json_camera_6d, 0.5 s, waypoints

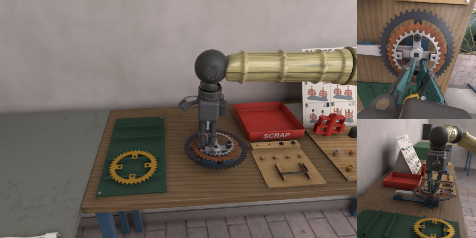R 88 60 754, 2 84 55, -16 54 -82, 15. Camera 558, -2 -84 -55
{"arm": {"position": [0.088, 0.060, 0.754], "rotation": [0.986, 0.077, -0.146, -0.165, 0.541, -0.824], "gripper": 0.015}}

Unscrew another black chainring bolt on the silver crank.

{"arm": {"position": [0.079, 0.066, 0.745], "rotation": [0.369, 0.503, -0.782, -0.929, 0.216, -0.299], "gripper": 0.015}}
